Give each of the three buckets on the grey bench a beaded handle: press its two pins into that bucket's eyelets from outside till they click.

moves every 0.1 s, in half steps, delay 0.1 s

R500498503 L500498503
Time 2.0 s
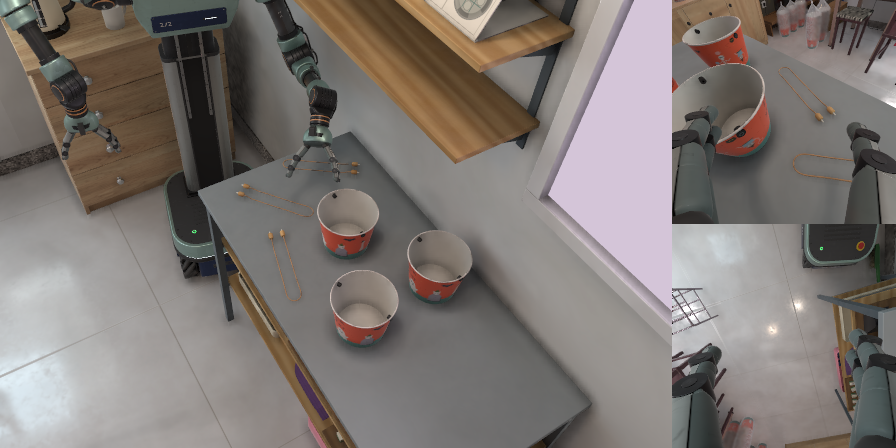C551 R337833589500600500595500531126t500425646i512574647m488574647e302713624 L499847583490557418404517524126t500575645i512426647m488426647e484831706

hold
R500496503e500504503 Le502506496
Re494508509 L501496502e504514495
Re492514513 Le508520494
Re492516516 Le510524493
Re490520520 Le510528493
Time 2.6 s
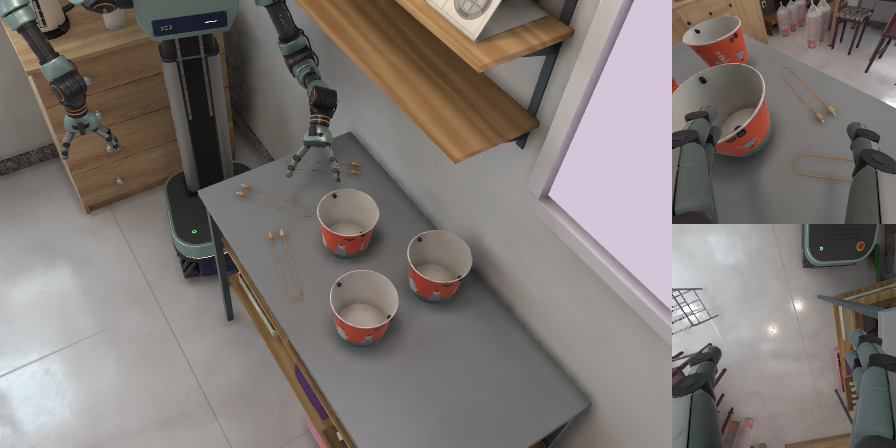C551 R337833589500600500595500531126t500425646i512574647m488574647e300714626 L499847583490557418404517524126t500575645i512426647m488426647e485834706

Re490522520 Le510530490
Re491524522 Le512532489
Re491526522 Le512534489
Re494526522 Le513532488
Re497524520 Le512530489
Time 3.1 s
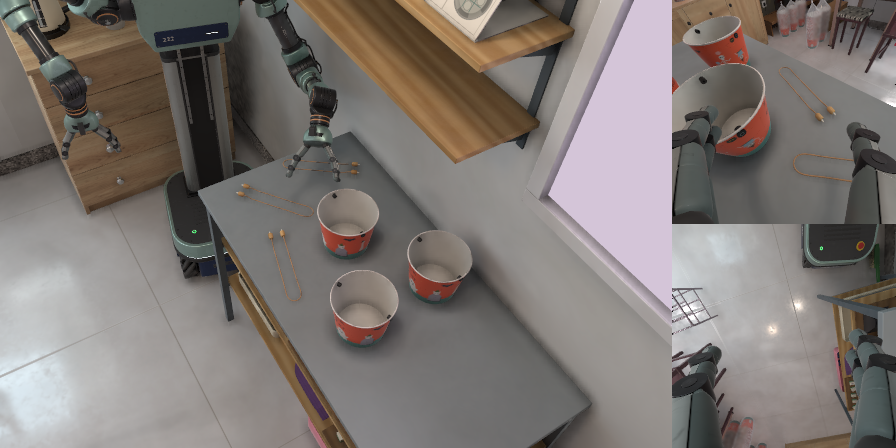C551 R337833589500600500595500530126t500425646i512574647m488574647e297721633 L499847583490557418404517524126t500575645i512426647m488426647e488842704

Re498522517 Le509528488
Re500518513 L498498501e509524488
R500500503e502514509 Le506518491
Re502512506 L500500503e505514494
Le504508495
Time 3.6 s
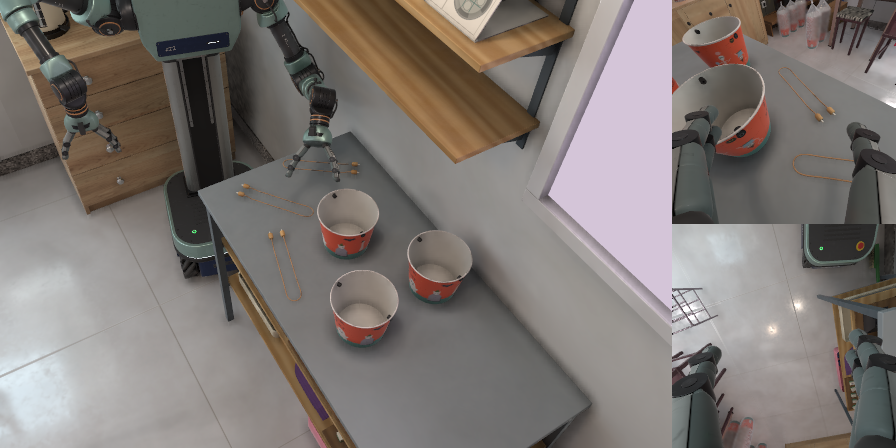C551 R337833589500600500595500531126t500425646i512574647m488574647e295727638 L499847583490557418404517524126t500575645i512426647m488426647e491849701

hold
hold
hold
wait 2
R504500505500498497500
R509500508504496495500
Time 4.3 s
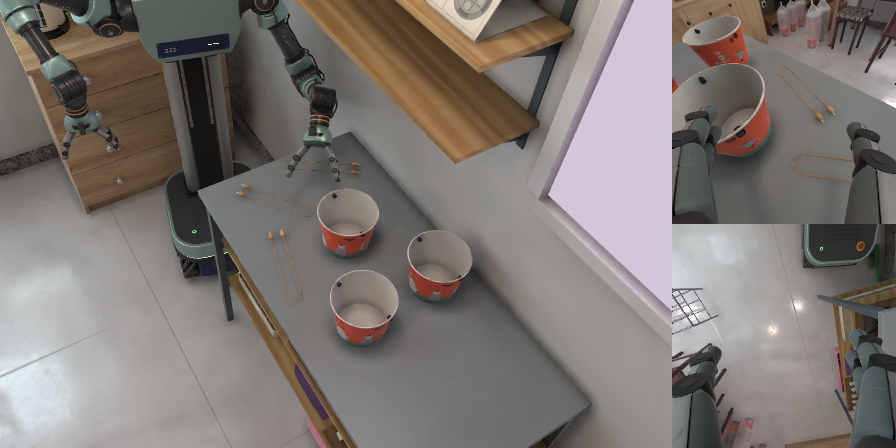C551 R337833589500600500595500531126t500425646i512574647m488574647e296728638 L499847583490557418404517524126t500575645i512426647m488426647e491850701

R515500514504494492500
R520502517506490488500
R526502521506488485500
R531500521507486482500
R538498524509484478500
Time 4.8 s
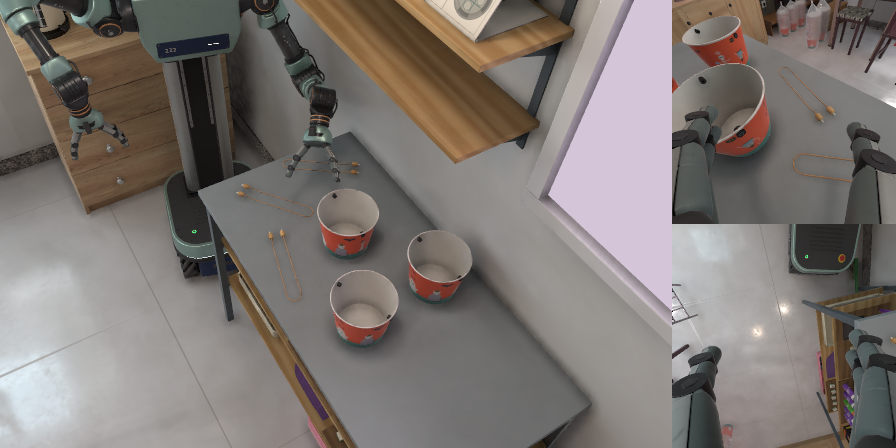C551 R343834593510599506592488538126t500425646i512574647m488574647e295728638 L499847583490557418404517524126t500575645i512426647m488426647e491850701

R543496527509484476500
R547494525505484474500
R551492524504482469500
R551488521503482468500
R552486519500484467500
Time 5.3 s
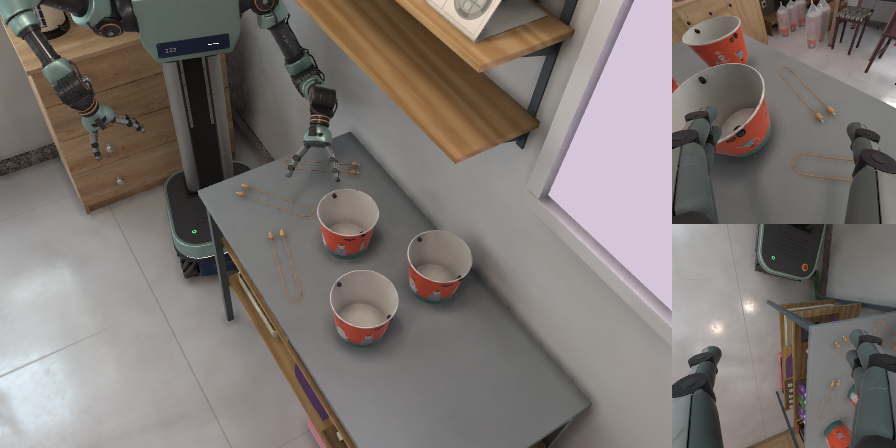C551 R356833599533593515578464551126t500425646i512574647m488574647e295729637 L499847583490557418404517524126t500575645i512426647m488426647e491850701

R555482513498484464500
R554478509494486462500
R551476504489488463500
R548476501488492464500
R546474495486494465500
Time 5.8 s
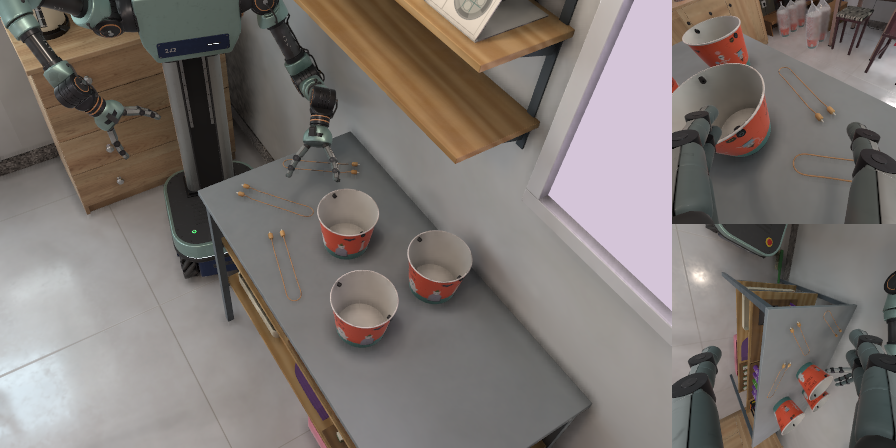C551 R372827601559579517555445563126t500425646i512574647m488574647e294731636 L499847583490557418404517524126t500575645i512426647m488426647e491850701

R543474490484496469500
R538476487481498472500
R532478483479500473500
R523478480480502477500
R519482478481504482500
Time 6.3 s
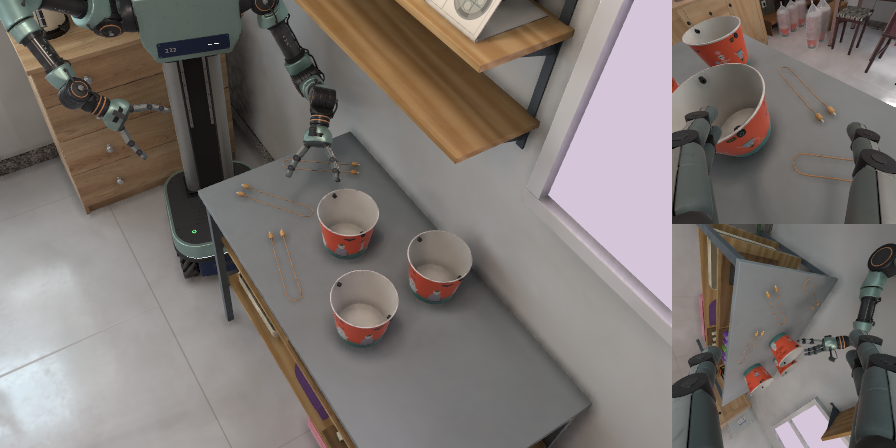C551 R383821596578562507539444573126t500425646i512574647m488574647e294732635 L499847583490557418404517524126t500575645i512426647m488426647e491850701

R516484478480506483500
R513488478480506487500
R507490480483506490500
R504492482484506492500
R504494485485506494500
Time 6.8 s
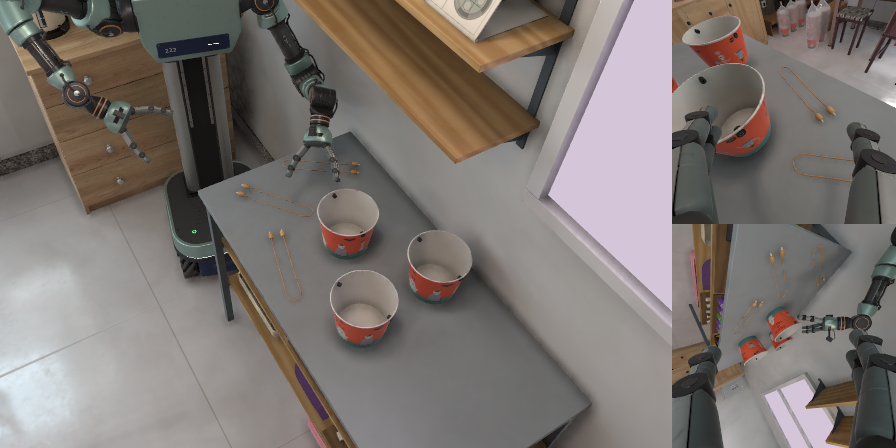C551 R387817589585552493536452580126t500425646i512574647m488574647e293734634 L499847583490557418404517524126t500575645i512426647m488426647e491850701

R502496486488506497500
R500498487489506498500
R498498491492504499500
R497498492493504500500
R498498494
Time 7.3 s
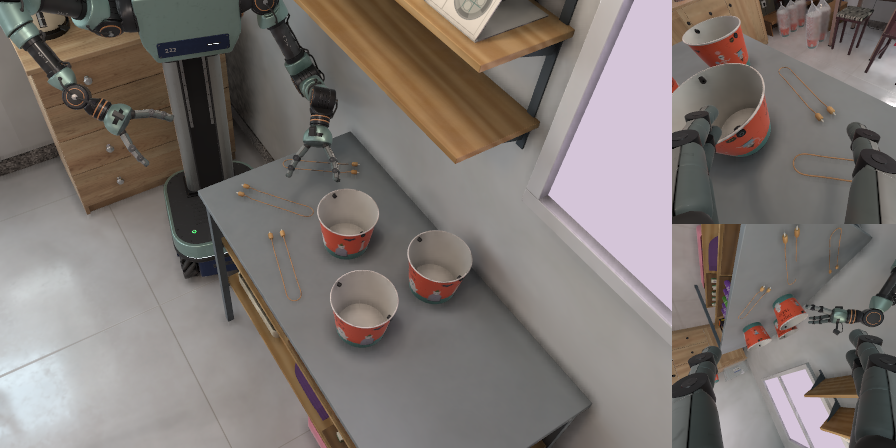C551 R387817585586549483539460583126t500425646i512574647m488574647e292735634 L499847583490557418404517524126t500575645i512426647m488426647e491850701

R499498498497502500500
hold
hold
hold
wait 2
R499496506
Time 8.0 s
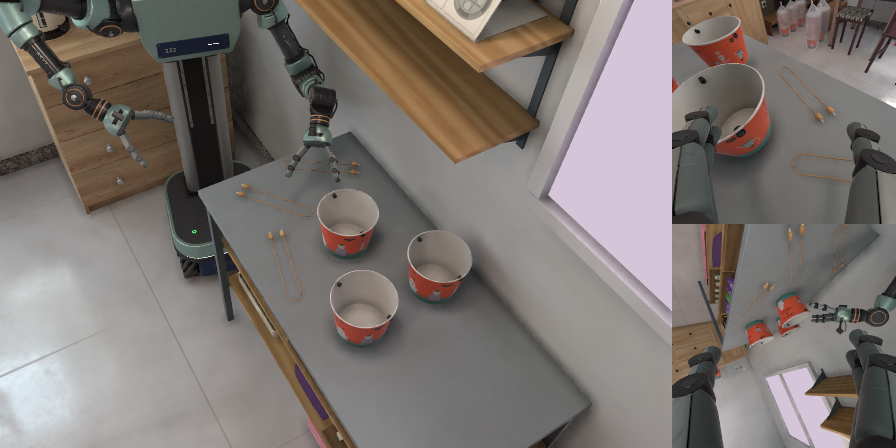C551 R387817584585548481540462583126t500425646i512574647m488574647e292735634 L499847583490557418404517524126t500575645i512426647m488426647e491850701

hold
R498496504
hold
hold
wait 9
R500502503
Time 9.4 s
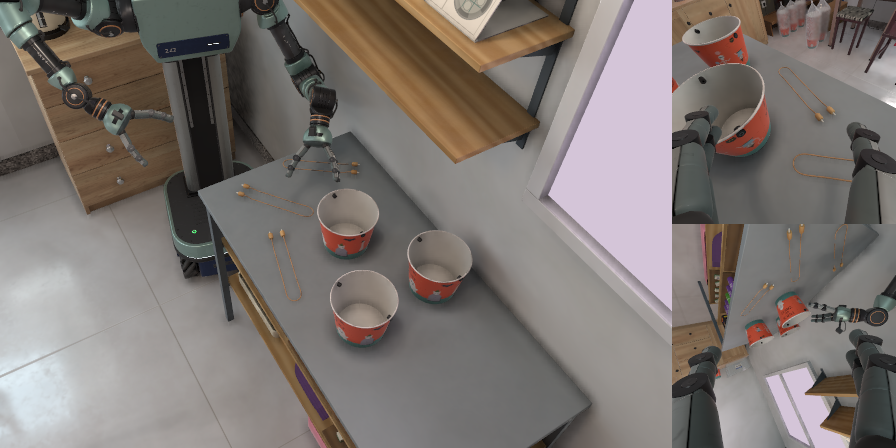C551 R387817584585548481540461583126t500425646i512574647m488574647e291735634 L499847583490557418404517524126t500575645i512426647m488426647e491850701

R504508505500498500500
R508514504
R514520502
R514522499
R512518499
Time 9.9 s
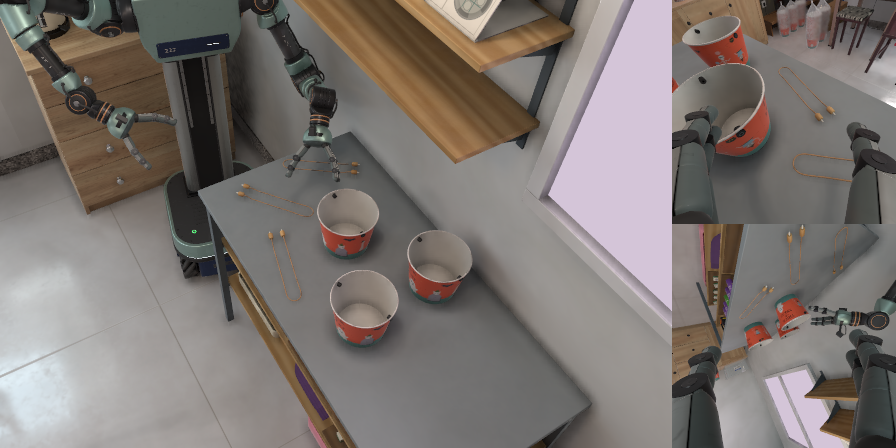C551 R389821585586549482539461583126t500425646i512574647m488574647e297733630 L499847583490557418404517524126t500575645i512426647m488426647e491850701

R507512500
R503506500500502500500
L500498503
hold
hold
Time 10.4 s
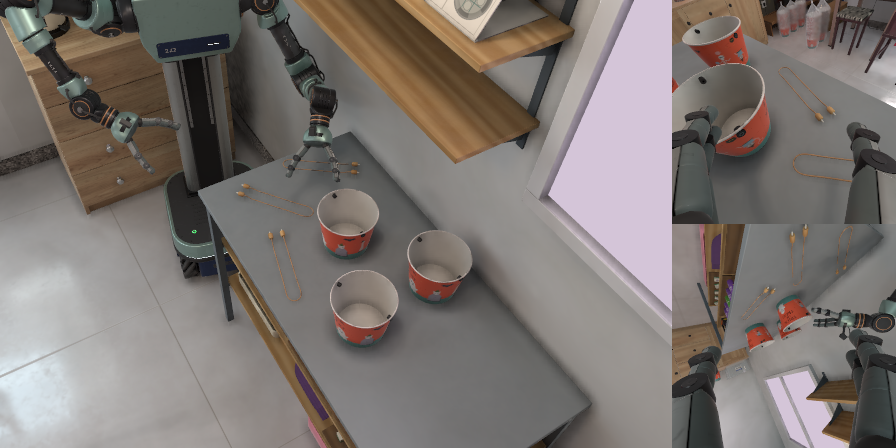C551 R391823584585549481540461583126t500425646i512574647m488574647e303732627 L499847583490557418404517524126t500575645i512426647m488426647e491850701

hold
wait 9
R475488477491512502500t500507500i500493500m500493500 L501496502t500492500i500508500m500508500
R451478449484524502500t500512500i500488500m500488500 L501494502t500488500i500512500m500512500
R442478446484526502500t500511500i500489500m500489500 L498492504502500499500t500489500i500511500m500511500
R442482453488526504500t500509499i500490499m500490499 L500492503t500491500i500511500m500511500
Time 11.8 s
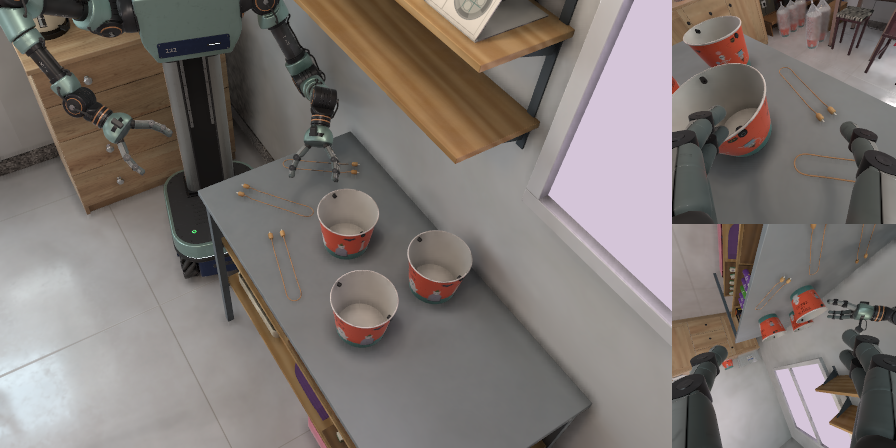C551 R384821576582547468550468581113t500434646i512564647m488564647e294736631 L499847583490557418404517524113t500566646i512436647m488436647e491850701

R448484461491524504500t500507500i500489500m500489500 L504492502503498498500t500493500i500511500m500511500
R453488468494520505500t500506500i500489500m500489500 L505494504504498499500t500494500i500511500m500511500
R459492479495518504500t500506500i500488500m500488500 L504492502t500494500i500511500m500511500
R464494485498514501500t500507500i500489500m500489500 L504490502504498499500t500494499i500511497m500511497
R468496491501512502500t500507500i500489500m500489500 L505488504t500493499i500511493m500511493
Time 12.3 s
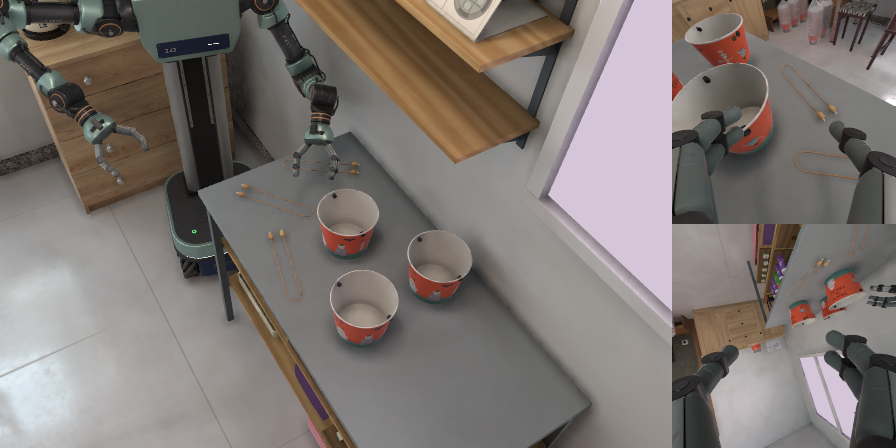C551 R371818566573547450566475571087t500445646i512548647m488548647e274754641 L500845583491559420404517524087t500555646i512451647m488451647e492849699

R475498494501508502500t500508500i500488500m500488500 L505486504503498498500t500492500i500512488m500512488
R483500498501506502500t500508500i500488500m500488500e478602521 L508488504506498498500t500491498i500512487m500512487
R491502502503504500500t500509500i500488500m500488500e488608517 L508486504506498498500t500491494i500511490m500511490
Rt500509500i500495500m500495500e496564508 L508486504506498498500t500491491i500511495m500511495
Rt500509500i500495500m500495500 L506486505504498499500t500490488i500510498m500510498
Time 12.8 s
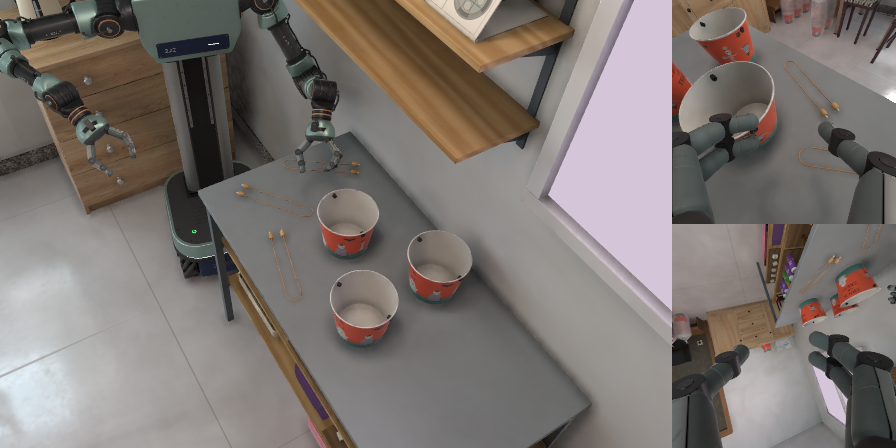C551 R367818565569549447570474567058t500456646i512532647m488532647e266782648 L502842584494563423404518523055t500542642i512470631m488470631e493848695

Rt500512500i500496500m500496500 L504490505t500489489i500506499m500506499
Rt500508500i500499500m500499500 Lt500491493i500505500m500505500
Rt500509498i500491498m500491498 L501498502t500493497i500505500m500505500
Rt500503500i500498500m500498500 Lt500494499
Rt500508498i500494499m500494499 Lt500495500
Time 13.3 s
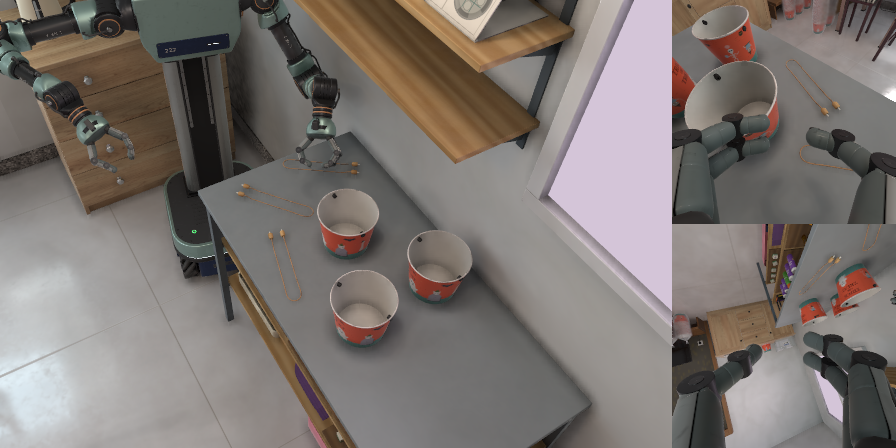C551 R367818565569549447570474567038t500470645i512526646m488526646e266784648 L503840584494565424404518522031t500528629i512480631m488480631e494847694

Rt500516495i500490497m500490497 Lt500493500i500501500m500501500
Rt500500501i500502500m500502500
R499498506t500495502i500505501m500505501 Lt500495500
R503502510504500499500e502538503 L501494504502498499500t500499499i500502499m500502499
R510504517506496498500 L504492505504498499500t500499500i500500501m500500501
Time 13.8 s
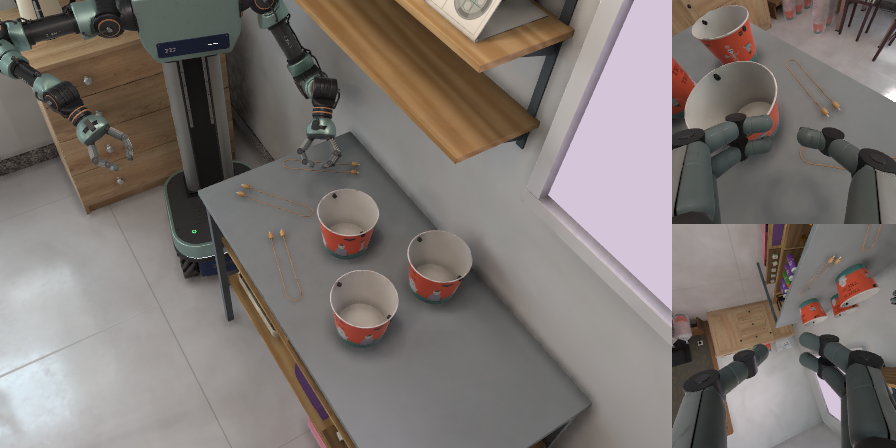C551 R367819565569549447570474567034t500474645i512525646m488525646e266784648 L503840584495565424404518522021t500520630i512482631m488482631e494847694

R516504521508494497500t500499500 L505488504504498499500i500499500m500499500
R518504524509492498500 L506486505504496499500i500499500m500499500
R523502527508488497500 L508484507506496498500
R527498529506486498500 L509482508506496498500
R531496531506484498500 L510480507507496500500
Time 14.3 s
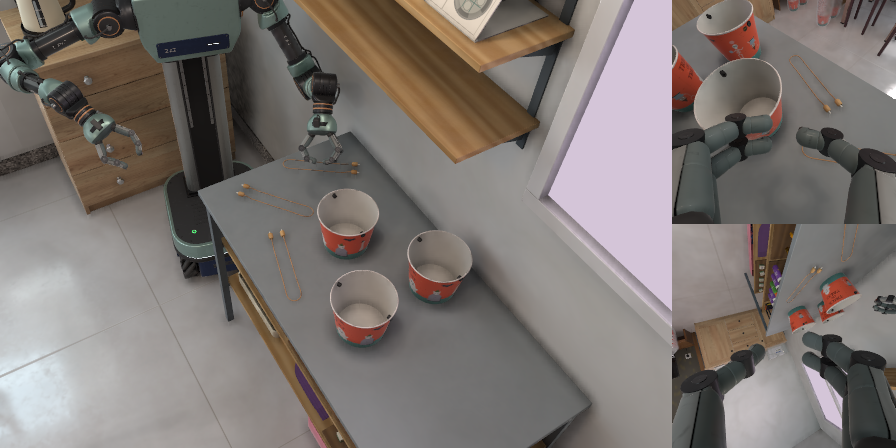C551 R372820571574551457563467570037t500472645i512527646m488527646e270803648 L504837585498568427404518520021t500520630i512482630m488482630e494845691

R535494533505482496500 L510480507507494500500
R538492537504480495500 L508484507506496498500
R540488540504478495500 L505486506504498499500
R540484543502474496500 L506488505504498499500
R536484541500476497500 L506490505
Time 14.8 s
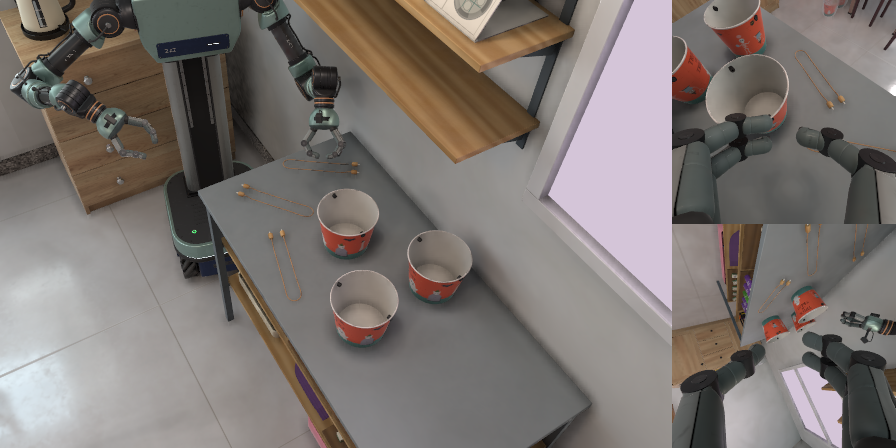C551 R383818580583549473548462579037t500472645i512527646m488527646e281823645 L506833587501572431403518518021t500520630i512482630m488482630e496843687

R522490526499484498500 L502494503502498499500
hold
R498496504
hold
R500498503 L500498503
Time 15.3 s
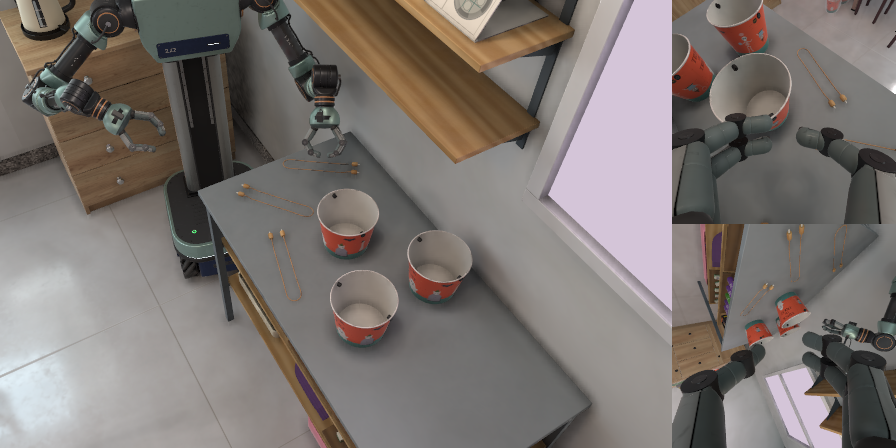C551 R387816585585548481540462583037t500472645i512527646m488527646e288829643 L507832587502573432403519517021t500520630i512482630m488482630e496842685

hold
L501498504
hold
hold
hold
B500498501
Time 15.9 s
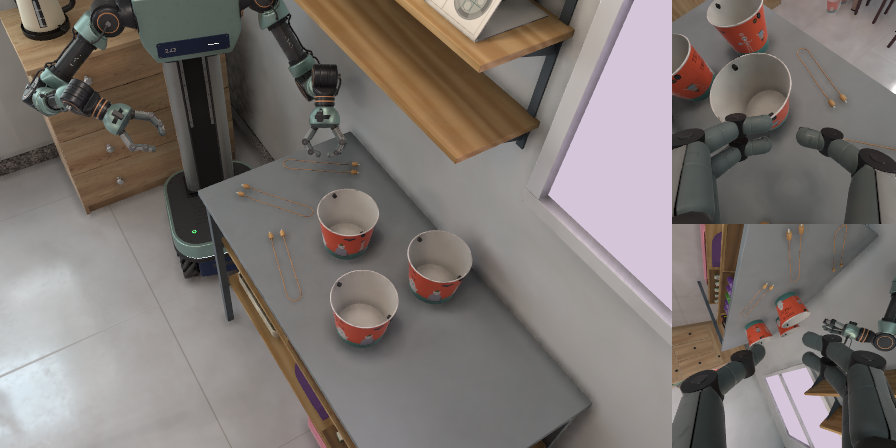C551 R387817585586548481540462583037t500472645i512527646m488527646e288829643 L507832587502573432403519517021t500520630i512482630m488482630e496842686

B501493504
B503485507
B504476511
B506469515
B507462519
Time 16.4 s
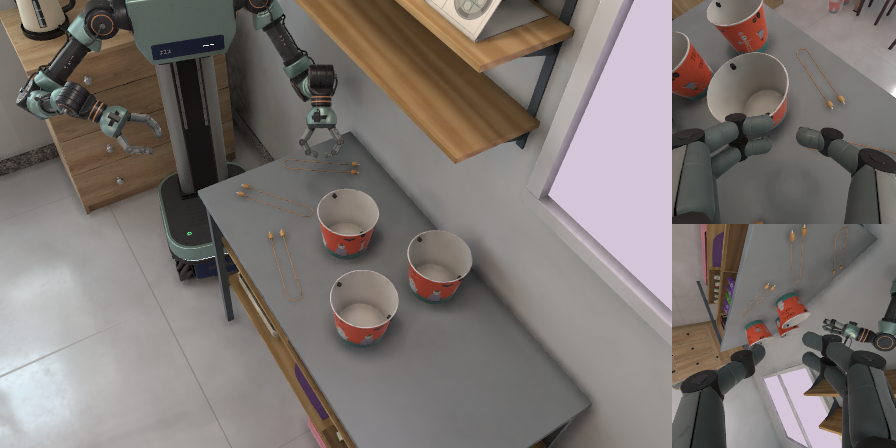C551 R384816581586549484538462584037t500472645i512527646m488527646e284830638 L504833587504573432403518514021t500520630i512482630m488482630e491842685

B509455522
B510450525
B511445528
B512440530
B512438531
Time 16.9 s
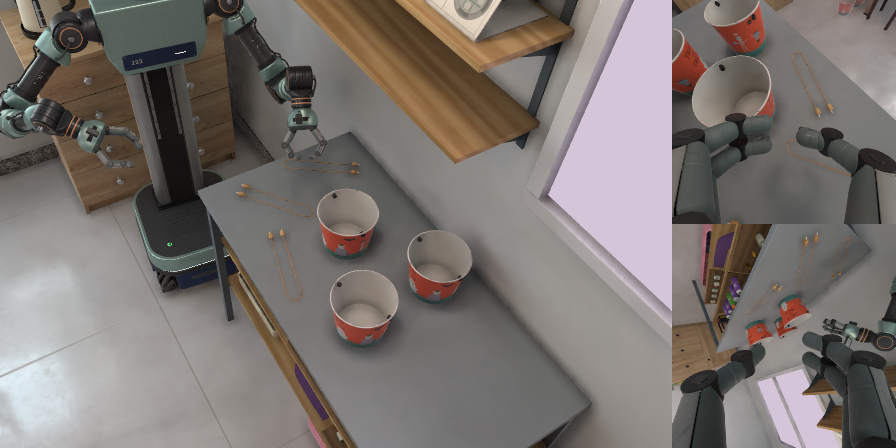C551 R373816567587549492530462588037t500472645i512527646m488527646e269830616 L492832584510573433402518505021t500520630i512482630m488482630e471842681

B513433533
B513432533
B514431534
L498498501 B514433534
B514432534
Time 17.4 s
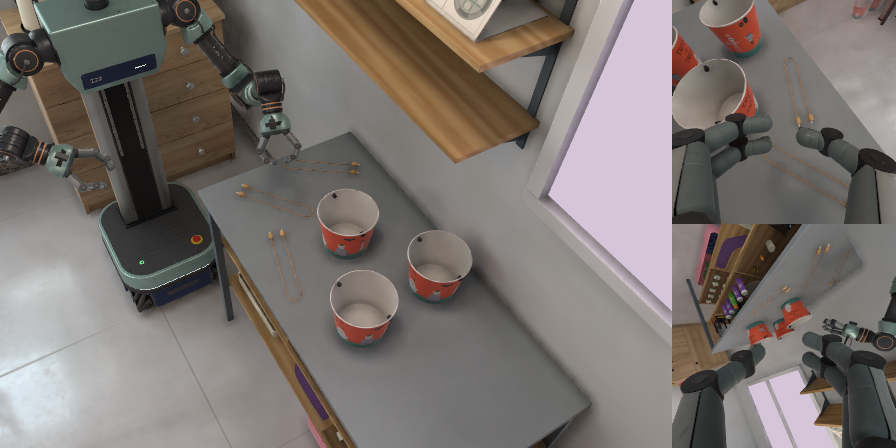C551 R358817546588548503518462591037t500472645i512527646m488527646e250830582 L474832578519573434402519493021t500520630i512482630m488482630e443842672

B513434533
B512439531
B511442529
B511445527
B510452524
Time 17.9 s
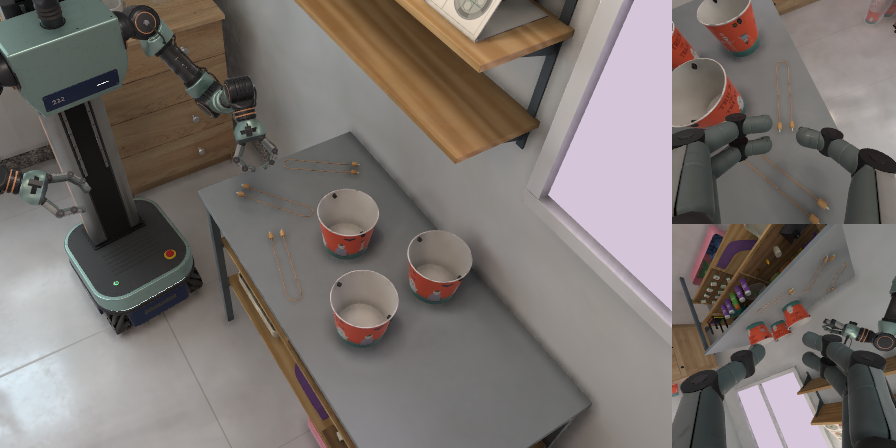C551 R348817526587548514507462592037t500472645i512527646m488527646e236829547 L460832571527573437404519481021t500520630i512482630m488482630e416842661

B508457521
B507463518
B505471515
B504479511
B502486507
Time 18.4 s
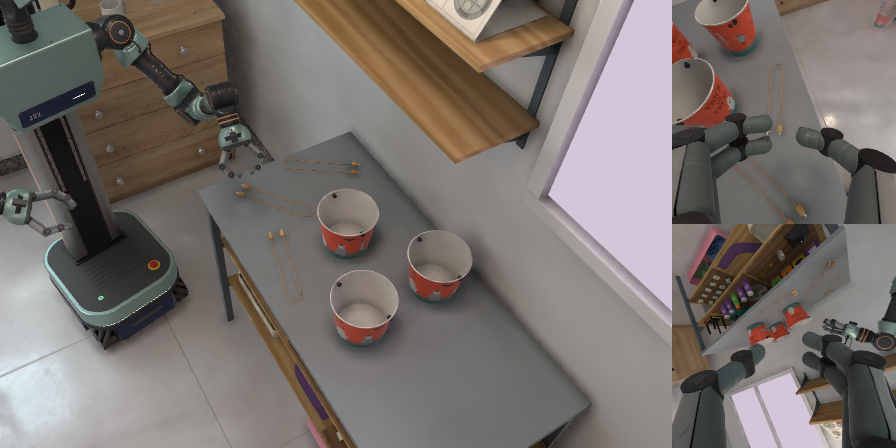C551 R344817512585548520500461592037t500472645i512527646m488527646e230829525 L451832566531573439405519474021t500520630i512482630m488482630e401842652

B501494503
B503497503
B508495507
B515491513
B522487519
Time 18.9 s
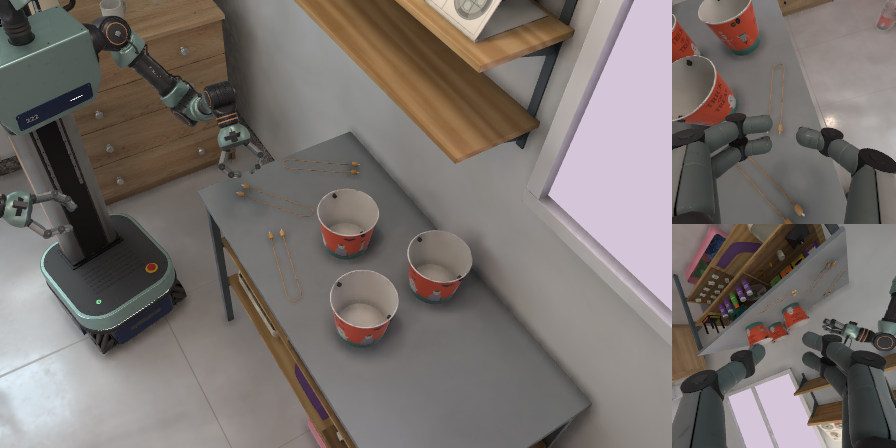C551 R346816511585548521498462593037t500472645i512527646m488527646e231829519 L452832567532573440406518472021t500520630i512482630m488482630e398842649

B528482524
B534478529
B539477533
B545474538
B548471541
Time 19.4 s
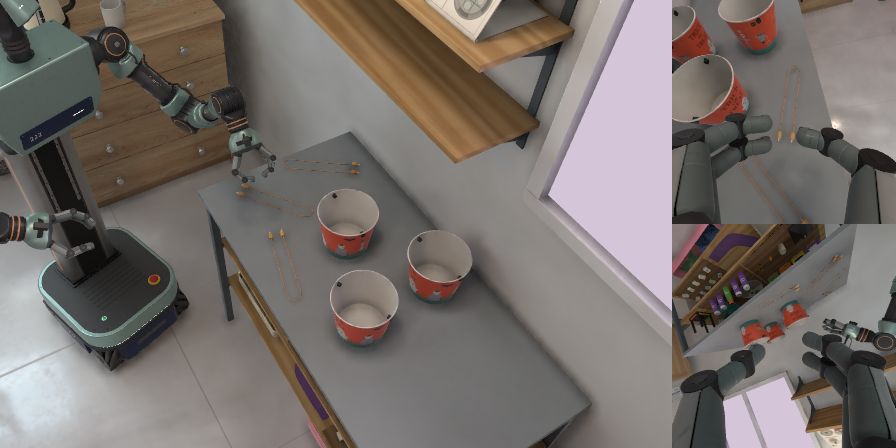C551 R363816496582548530488462592037t500472645i512527646m488527646e247830494 L463832563539573444409519462021t500520630i512482630m488482630e400842641

B552469545
B555468548
B557467550
B559465551
B560465551
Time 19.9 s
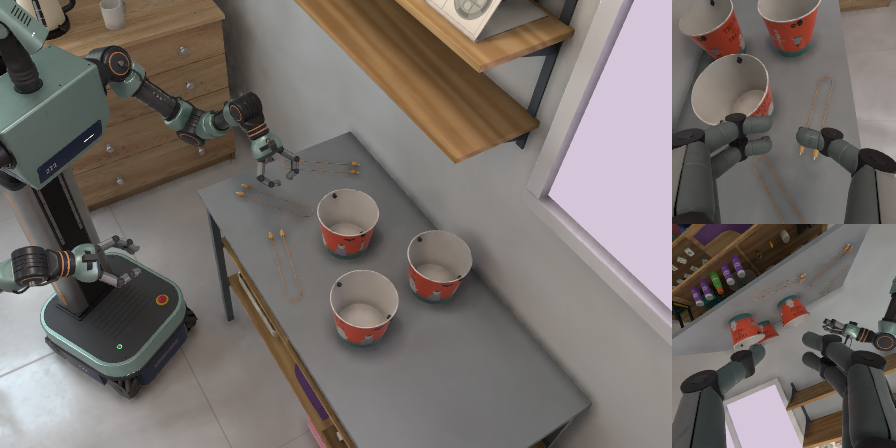C551 R396817477575548545472462588037t500472645i512527646m488527646e280830456 L482832561548573452418519446021t500520630i512482630m488482630e406842627

B560465552
B562464553
B559466550
B557467549
B555468548
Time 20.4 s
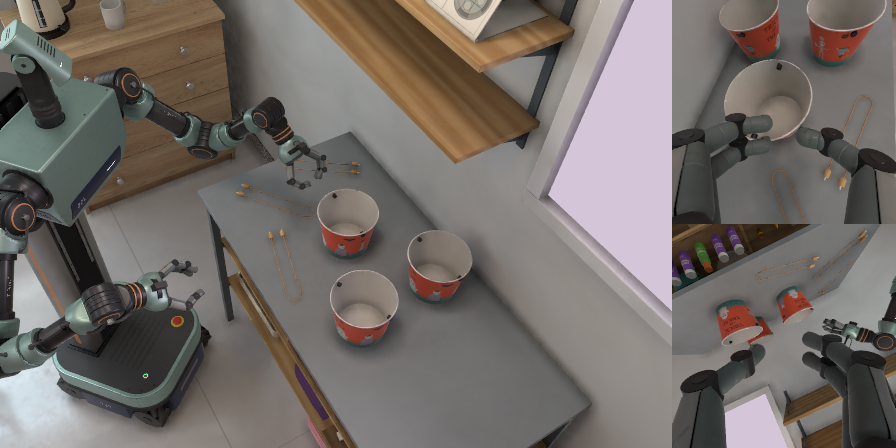C551 R435817463565548559455461581037t500472645i512527646m488527646e325830420 L502832563557573462430519431021t500520630i512482630m488482630e415842613

B551470544
B548471542
B542474537
B537478532
B532481528
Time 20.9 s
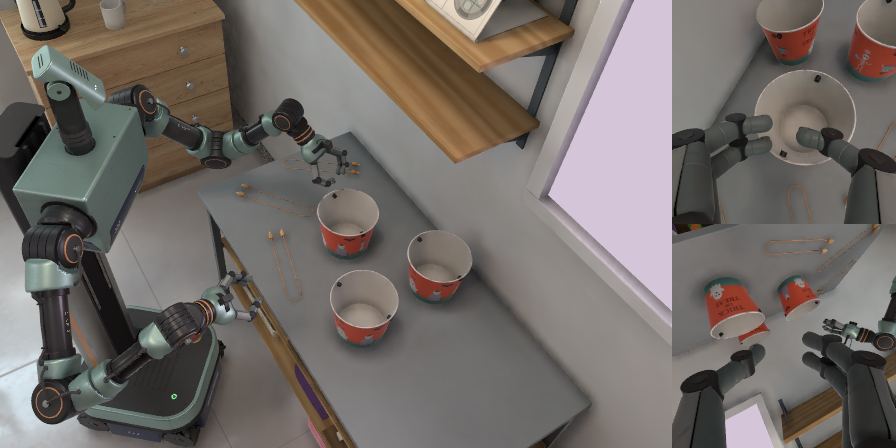C551 R467817458555548568443461573037t500472645i512527646m488527646e367829397 L518832567562573472442519421021t500520630i512482630m488482630e424842602

B526484523
B521487518
B514491512
B507495507
hold
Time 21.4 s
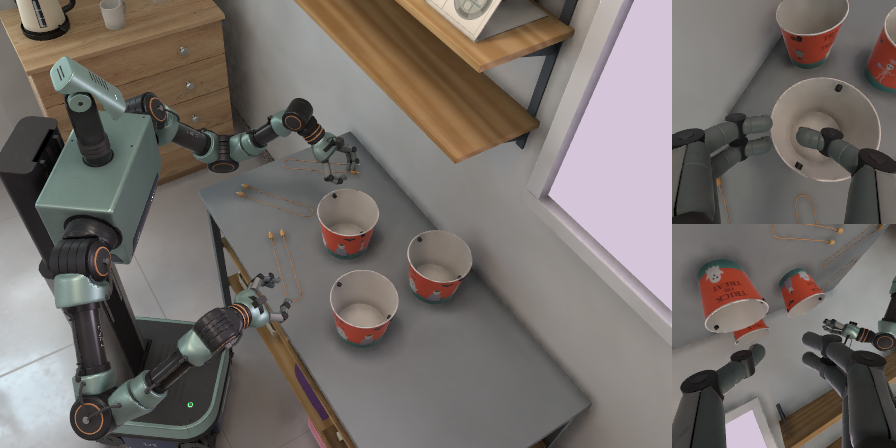C551 R482817458550548572438461568037t500472645i512527646m488527646e389829389 L525832570564573476448519417021t500520630i512482630m488482630e429842598

hold
hold
hold
hold
hold
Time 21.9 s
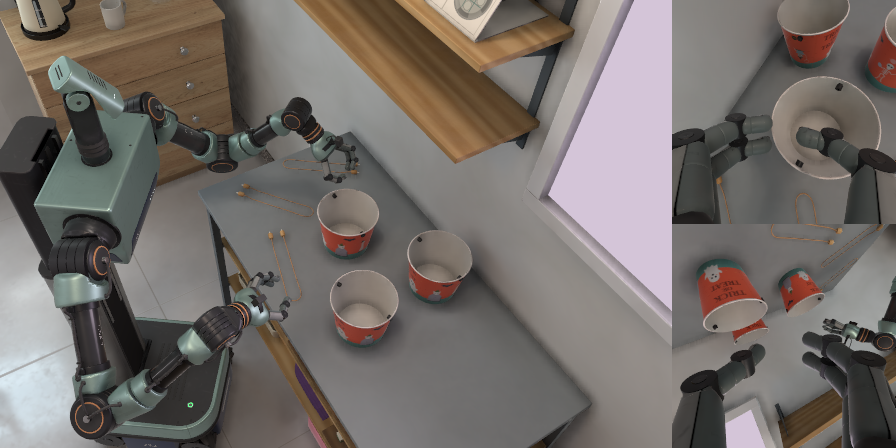C551 R482817459550548572438462568037t500472645i512527646m488527646e390829389 L525832571564573476448519417021t500520630i512482630m488482630e429842598

hold
hold
hold
hold
L508512517502500503500
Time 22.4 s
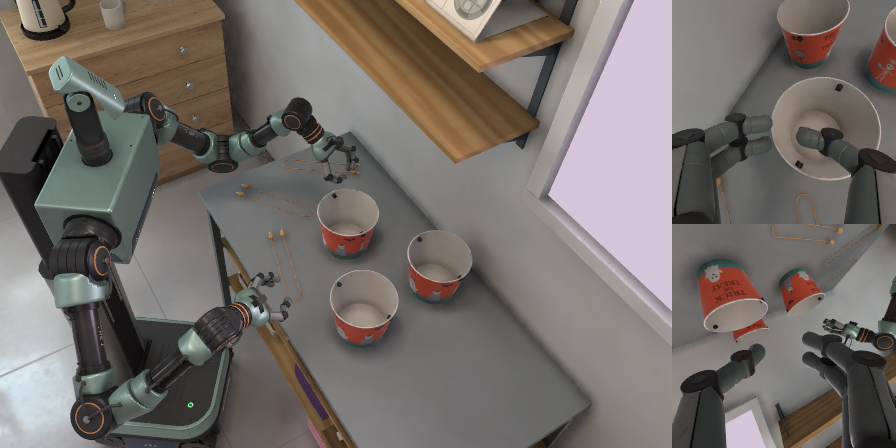C551 R482817458550548572438462568037t500472645i512527646m488527646e390829389 L525832571564573476448519417021t500520630i512482630m488482630e429842598

L515528536505498506500
R498498501 L525544559506498508500
R500498503 L531560577508496511500
L530566585508496511500
R500498500 L526568591508496511500
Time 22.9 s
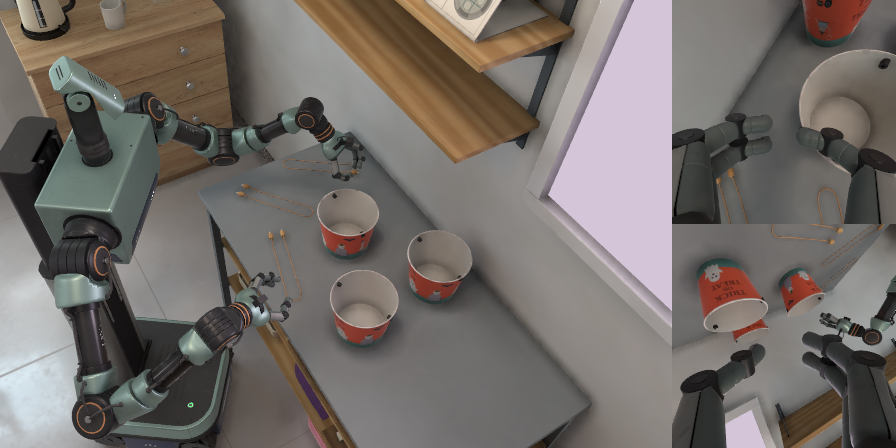C551 R482817459550548572438462568037t500472645i512527646m488527646e391830389 L531844585558579482448519417021t500520630i512482630m488482630e430840603

L520568593507494510500
L514568595507492510500
R498498501 L507566595507492510500
R500498500 L502568596506492508500
L499570588506492505500
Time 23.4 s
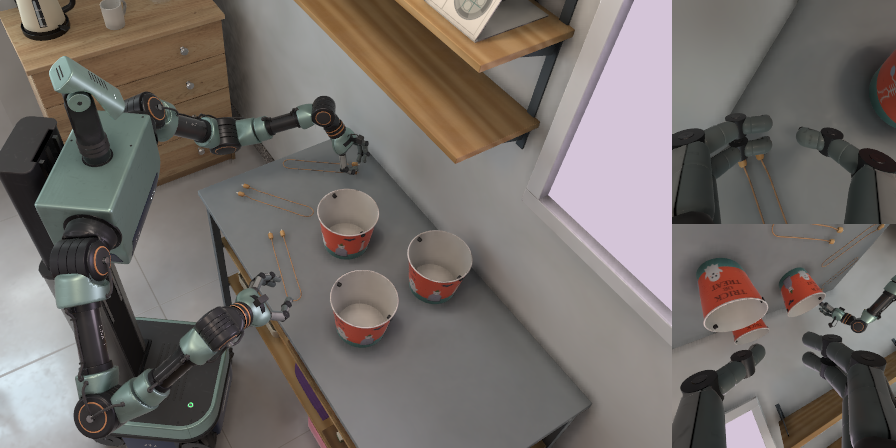C551 R482817459550548572438462568037t500472645i512527646m488527646e391831390 L536864611551586490451519415021t500520630i512482630m488482630e430835610

L495572576508492504500
L492562549507494502500
R499498498 L492546526
L496524508
hold
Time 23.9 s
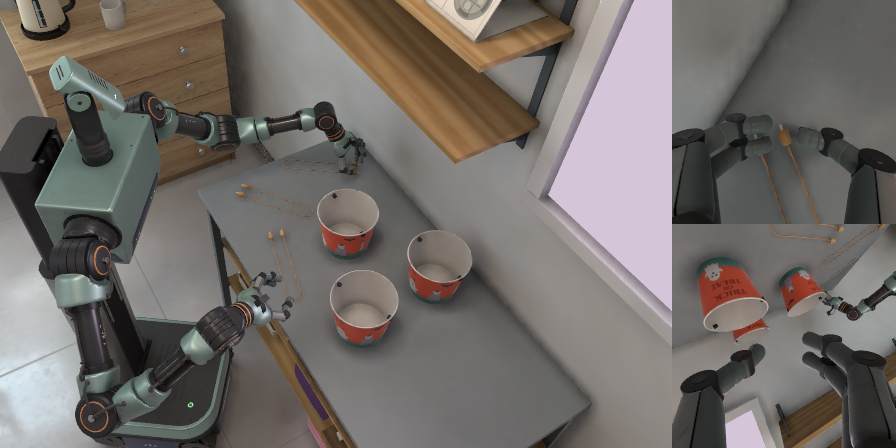C551 R483816459550548572438462568037t500472645i512527646m488527646e392831391 L535880626548587496454521414021t500520630i512482630m488482630e429834612

hold
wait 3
L498496497
hold
hold
hold
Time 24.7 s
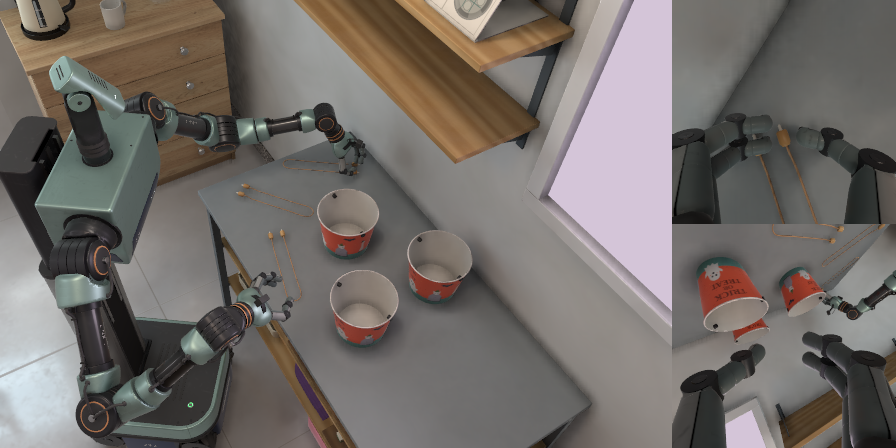C551 R483816459550548572438462568037t500472645i512527646m488527646e392831391 L535880625548587496454522414021t500520630i512482630m488482630e429834612

L497508502500498500500
L498522504
L499530506
L500530507
L500526507
L501520504
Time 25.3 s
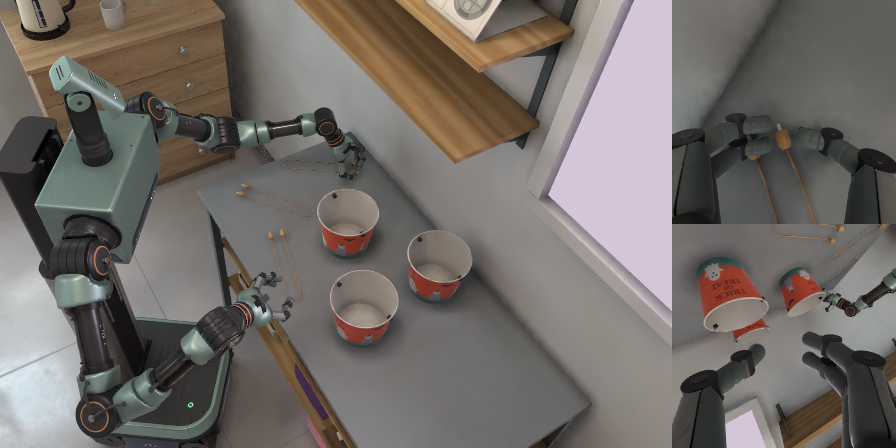C551 R483816459550548572438462569037t500472645i512527646m488527646e392831391 L535887627548588496455521413021t500520630i512482630m488482630e430835610

L498514501
L498508501
hold
Lm500500501
R498500501
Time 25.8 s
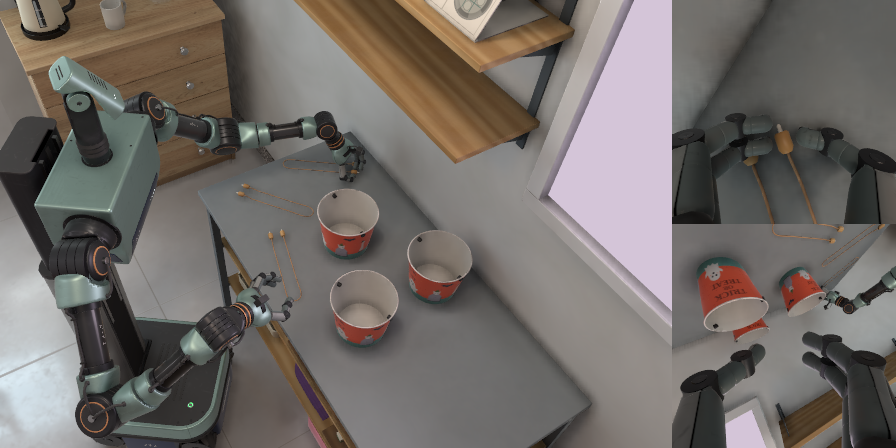C551 R483816458550548572438462568037t500472645i512527646m488527646e392831391 L536890627549587497455522413021t500520630i512482630m488482630e430835609

Lt500495500i500505500m500504501
L497504500
Lt500495500m500504500
Lt500496500i500505500m500504500
Lm500504500
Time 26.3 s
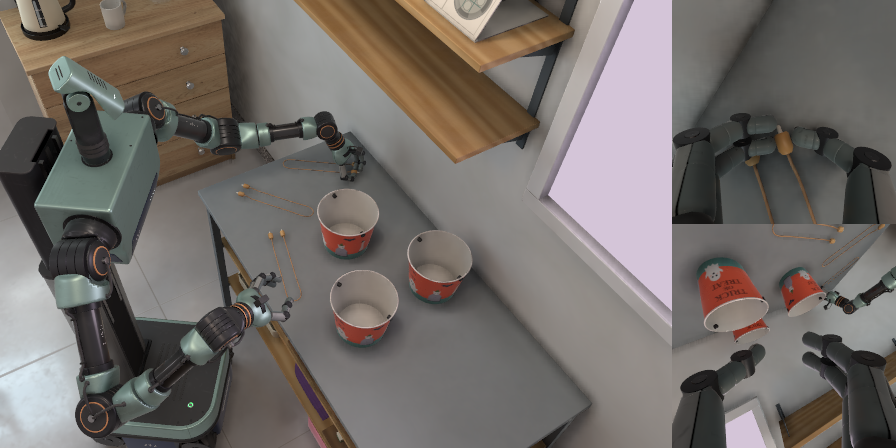C551 R483817458550548572438462568037t500472645i512527646m488527646e392831391 L536890627549587497455522413013t500515630i512486630m488485630e430835609

Lt500497500
Lt500500499i500500499m500501500
Lt500499498i500501499m500502499
hold
Lt500498499i500502500m500504499
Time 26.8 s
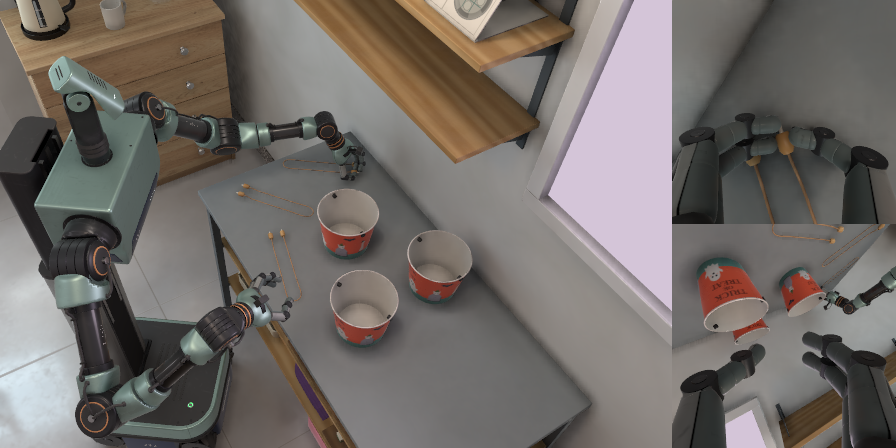C551 R483817459550548572438462568037t500472645i512527646m488527646e392831391 L536890627549587497455522414008t500513629i512489630m488487631e430835609

hold
hold
L498492501
L501474502m500504498
L504452502497500500500
L504432499499502498500
